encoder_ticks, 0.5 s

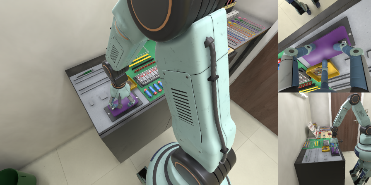R joints -5 18 127 -1 29 -24, 371 34 44, 0 0 -100, 87 50 0, 56, tips 0 -36 145, 31 17 145, -31 18 145. Torso joints 304. Camera 27 169 644, 47 -33 -82, -57 -82 0
1989,2254,3490,2033,2383,1780,56,0,-36,145,31,17,145,-31,18,145,304

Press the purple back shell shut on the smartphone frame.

1991,2245,3493,2040,2390,1774,39,0,-30,146,24,14,145,-24,14,145,303
